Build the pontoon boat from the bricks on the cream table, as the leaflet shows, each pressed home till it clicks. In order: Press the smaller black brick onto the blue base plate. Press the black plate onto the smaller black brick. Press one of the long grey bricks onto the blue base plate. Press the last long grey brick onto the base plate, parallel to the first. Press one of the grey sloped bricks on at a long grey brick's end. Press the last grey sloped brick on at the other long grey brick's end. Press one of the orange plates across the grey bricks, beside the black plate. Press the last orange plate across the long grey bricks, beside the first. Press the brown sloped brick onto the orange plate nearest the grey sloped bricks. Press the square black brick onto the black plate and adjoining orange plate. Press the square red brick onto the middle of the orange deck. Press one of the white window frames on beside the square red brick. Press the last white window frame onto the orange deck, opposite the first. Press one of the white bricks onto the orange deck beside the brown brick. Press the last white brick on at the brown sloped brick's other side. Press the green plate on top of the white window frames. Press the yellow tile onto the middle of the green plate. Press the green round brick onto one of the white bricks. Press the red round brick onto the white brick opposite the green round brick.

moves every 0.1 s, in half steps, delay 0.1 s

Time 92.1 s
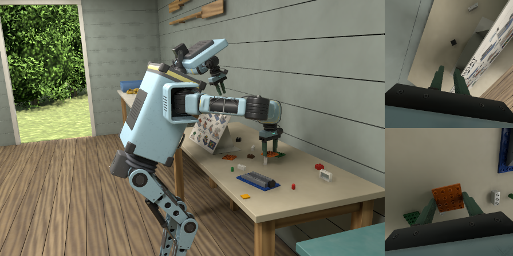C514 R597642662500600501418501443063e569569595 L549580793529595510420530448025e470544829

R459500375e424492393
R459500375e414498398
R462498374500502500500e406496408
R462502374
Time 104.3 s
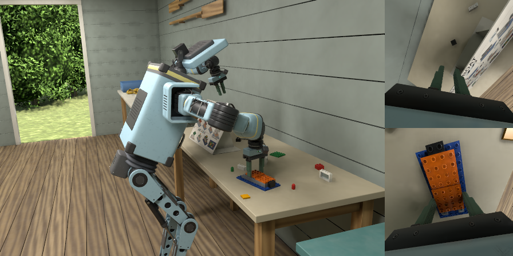C514 R571650617500600501416501446063e531569556 L549580792529595510420530448025e470544829

R500516500
R498520499
R498526499
R498526499
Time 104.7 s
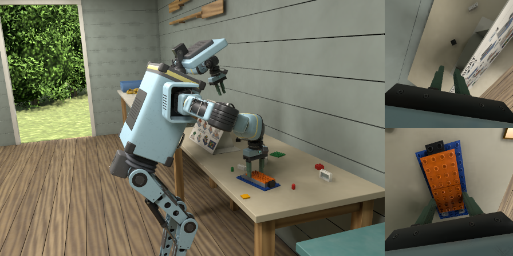C514 R571651617501600501415501447063e531569556 L549580793529595510420530448025e470544829

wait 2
R500512500500500500500
R500504500500500500510
R500502500
hold
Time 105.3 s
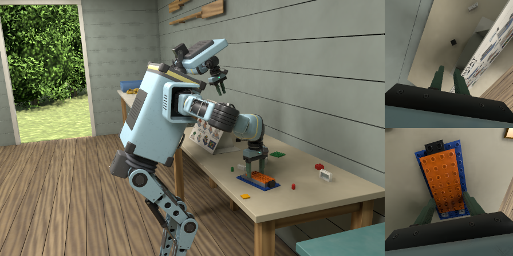C514 R571652617501600501415501447072e531569556 L549581792529595510420530448025e470544829

hold
R500494500
R499476502
R501460509500504500477
R505468537500516500500
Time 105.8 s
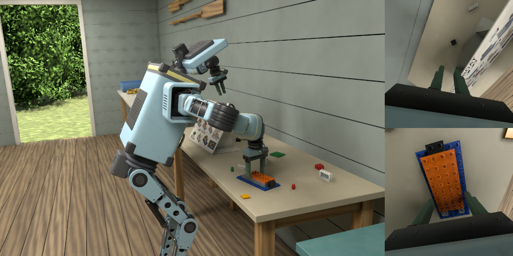C514 R571649617501600501415501447073e531569556 L549580792529595510420530448025e470544829

R508486570500528500500
R513498601500540500500e593498558
R514500623500550500500e608500580
R516500630500554500500e607508596
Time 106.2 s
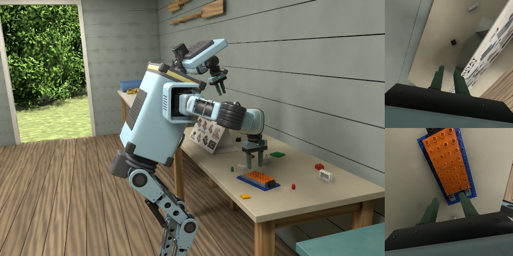C514 R573645631501600501407501464050e542569562 L549580792529595511420530448025e471544829

R514502631501554503500e598510606
R514500631502554501500
R516500632500554500500
R516500630500554500500
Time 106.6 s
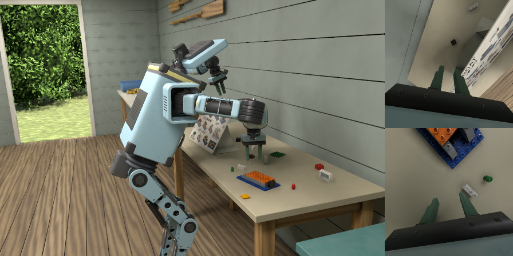C514 R576645659500600500400500503050e563570585 L549580792529595511420530448025e471544829

R514500631500552500500e549512619
R514500629501552498500e538510622
R513500620503550499500e526510614
R508500589502536501500
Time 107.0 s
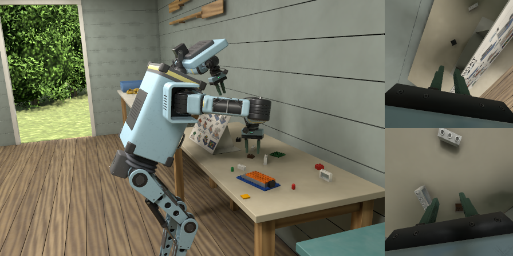C514 R579645687500600500409501541050e575573611 L549580792529595511420530448025e471544829

R506500552500522500500
R503500522501510498500
hold
hold
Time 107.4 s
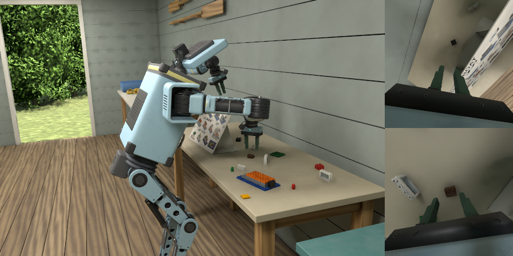C514 R580645700500600500418500558050e577575625 L549580793529595510420530448025e471544829

hold
R499516502
R496532505
R494544506
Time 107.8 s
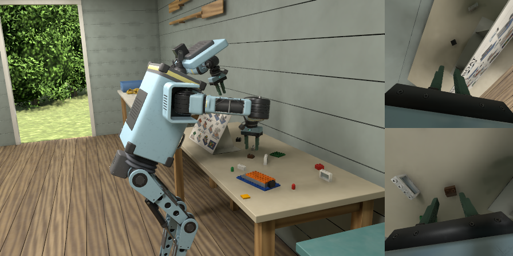C514 R580646700501600500418501558050e576575624 L549580792529595510420530448025e471544829

R494546506500500500483
R497536503
R499520502
hold
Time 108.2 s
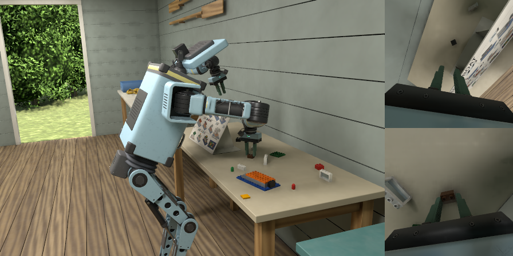C514 R579655702500600500418500558033e576580627 L549580793529595510420530448025e471544829

hold
R500500500500500500467
hold
hold
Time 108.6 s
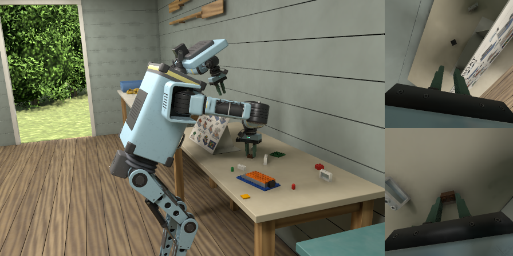C514 R579656702501600500418500558031e576581627 L549580792529595510420530448025e471544829

hold
R500466494500498500500
R499434483500494500500
R496432448500480500500
R492454411500464500500
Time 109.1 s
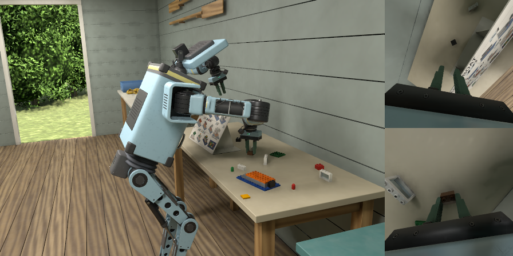C514 R579649700501600500417501556030e576577624 L549580793529595510420530448025e471544829

R489476387499454502500e479472390
R486492375499450502500e467478384
R485500373499450502500e455484380
R487500374500450500500e444486383
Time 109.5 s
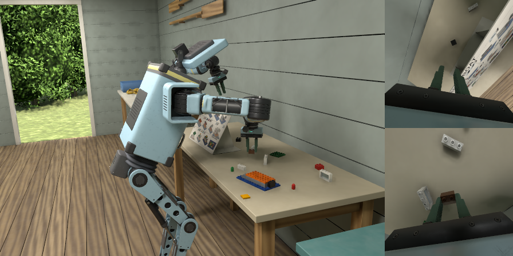C514 R577643678501600500404501527030e572571602 L549580792529595510420530448025e470544829

R487500374498448499500
R487500374500448500500
R486502371499448502500
R488500372497448501500
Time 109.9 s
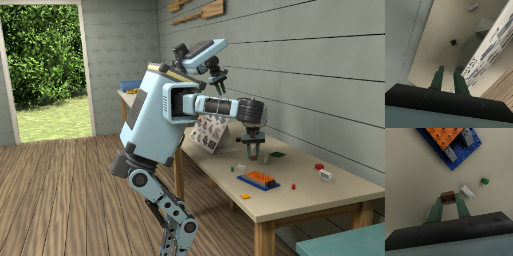C514 R574643650501600501401501490030e557569576 L549580793529595510420530448025e470544829

R487500374498450499500
R488502384500454500500
R490510415499466502500
R495518450497478501500
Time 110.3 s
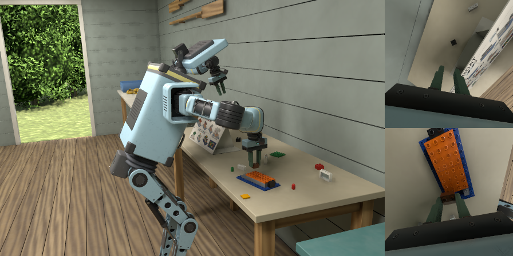C514 R572643624500600501411501455030e535568558 L549580792529595510420530448025e470544829

R499518479498490499500
R500512494
hold
hold
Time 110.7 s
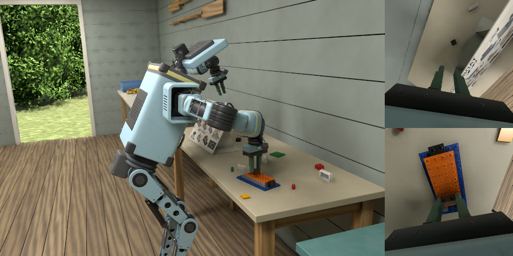C514 R571646617500600500416500446030e530568555 L549580793529595510420530448025e470544829

hold
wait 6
R501502503
R501504503
R500506500
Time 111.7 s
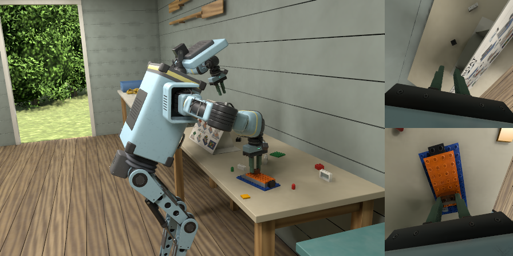C514 R571646617500600500416500446030e530568555 L549580792529595510420530448025e471544829

R501506498
R500510500
R499514502
R499518502
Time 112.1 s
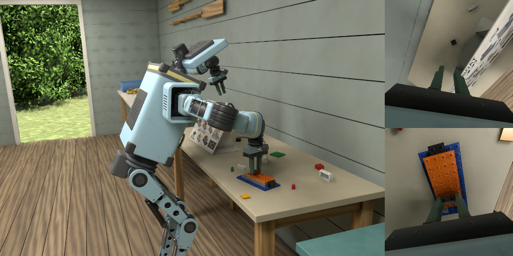C514 R571647617500600500416500446030e530568556 L549580792529595510420530448025e471544829

R500522500
hold
hold
hold
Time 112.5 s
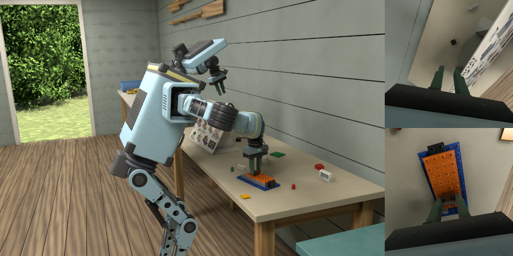C514 R571648617501600500415501447030e531569556 L549580793529595510420530448025e471544829

R500510500
R500504500500500500510
R500502500
hold
hold
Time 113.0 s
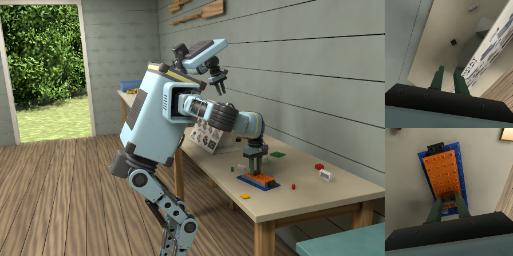C514 R571648617501600500415501447030e531569556 L549580793529595510420530448025e470544829

hold
hold
R500496500
R500474500
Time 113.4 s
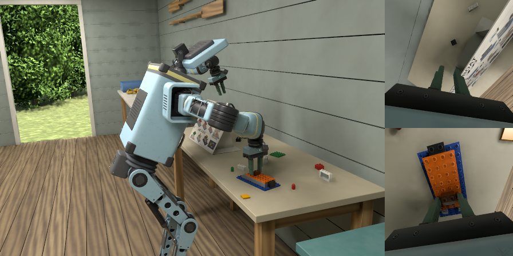C514 R571648617501600500415501447040e531569556 L549580792529595510420530448025e470544829

R502454501500500500509
R500456500
R500468500
R499484502
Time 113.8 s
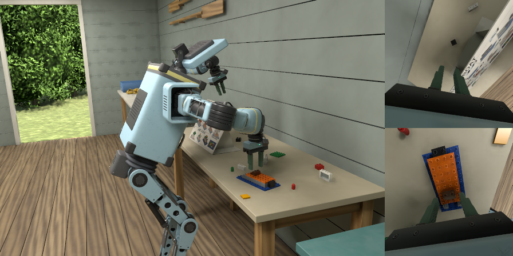C514 R571641617501600500415501447049e529568555 L549580793529595510420530448025e470544829

hold
R500500500
hold
B501500501
B508503511
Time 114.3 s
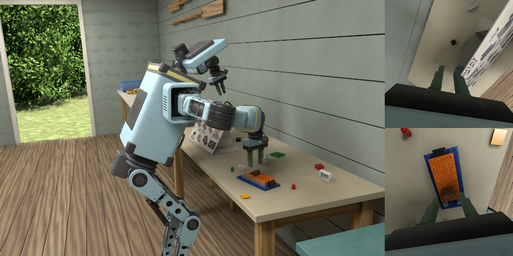C514 R571639617501600500416500446049e528567555 L549580792529595510420530448025e471544829

B521508527
B534513544
B543517556
B546518561
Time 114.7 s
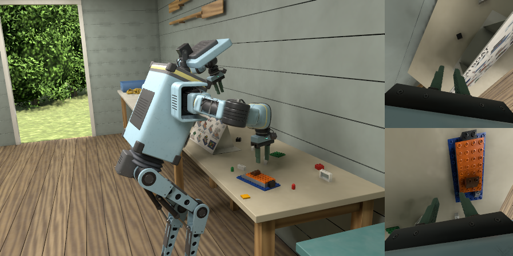C514 R585639635501600500421501439049e544567565 L547580807528595513425530440025e467544835

B542517556
B534513544
B521508527
hold
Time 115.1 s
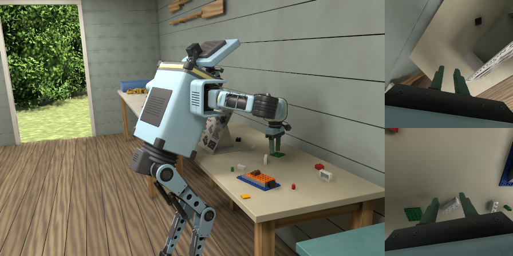C514 R606639667500600500431500428049e577567594 L541581832525595517435529430025e456544847

hold
hold
hold
hold
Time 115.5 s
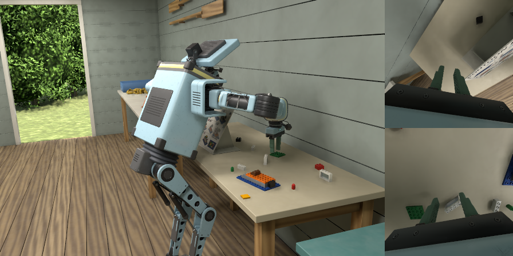C514 R606639668501600500431501427049e580567597 L540580832525595517436530429025e455544848

hold
hold
hold
hold
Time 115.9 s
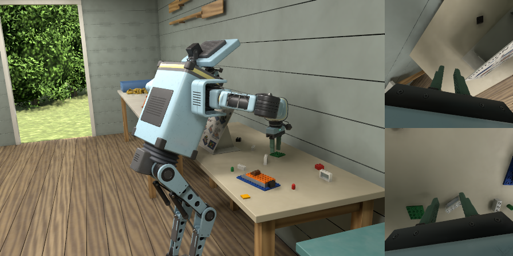C514 R606639668501600500432500427049e580567597 L540580832525595517436530429025e455544848

R496500514500498500500
R491500532
R482500565500494500500
R474500595500490500500
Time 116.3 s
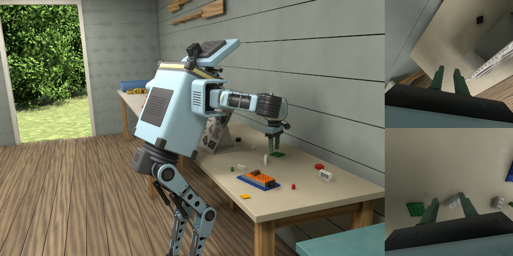C514 R605639673501600500432500426049e582568599 L540580832525595517436530429025e455544848

R470500614500488500500
R469500618500488500500e578504607
R469500618500488500500
R469500618500488500500
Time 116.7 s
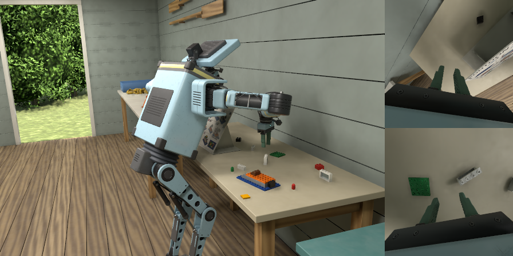C514 R598639697501600500439500421049e598569618 L540581832525595517436530429025e455544848

R466500619500488500500
R468500617502488501500e535506627
R468500617502488501500e524502625
R469500618500488500500
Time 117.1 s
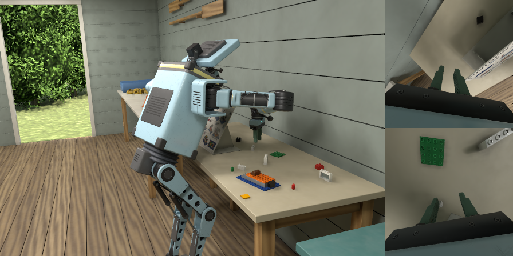C514 R591639722500600500447500415049e609571645 L540580832525595517436530429025e455544848

R466500619500488500500
R466500619501488498500
R469500618503488499500
R469500618502488501500
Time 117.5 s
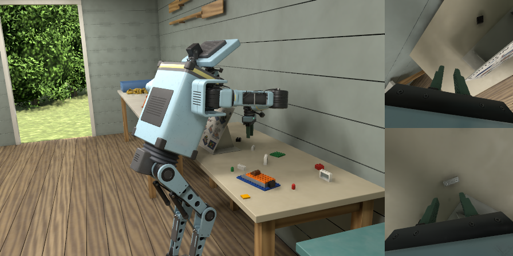C514 R584639748501600499454500411049e610573673 L540580832525595517436530429025e455544848

R469500618500488500500e464500615
R468502617501488498500
R469512615503488499500
R472526606502488501500
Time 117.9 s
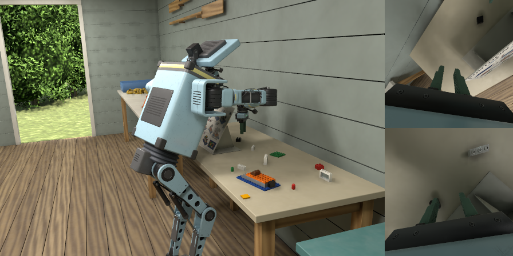C514 R576639773500600500462500407049e602573698 L540580832525595517436530429025e455544848

R482530576501492498500
R490526546501496498500
R497516519
hold
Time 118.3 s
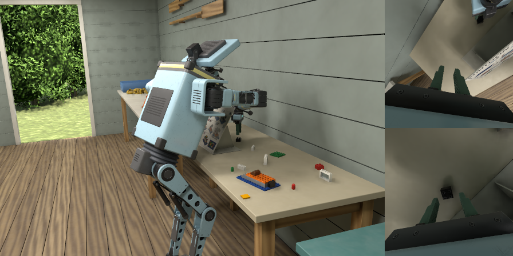C514 R572645788500600499467499406049e592577713 L540580832525595517436530429025e455544848

hold
hold
R500516500
R500532504
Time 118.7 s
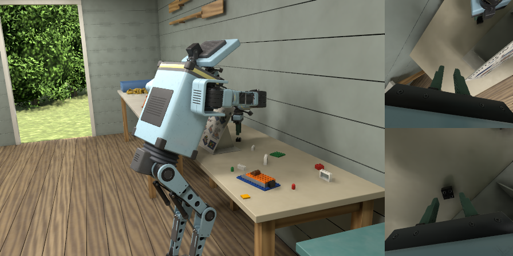C514 R572645788500600500467500406049e591578714 L540580832525595517436530429025e455544848

R498544506
R498546506500500500483
R501534503
R502518501
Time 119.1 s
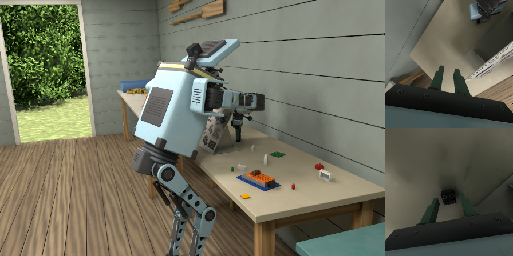C514 R572655789500600500467500406041e589582715 L540580832525595517436530429025e455544848

R500506500
hold
hold
R502500501500500500468
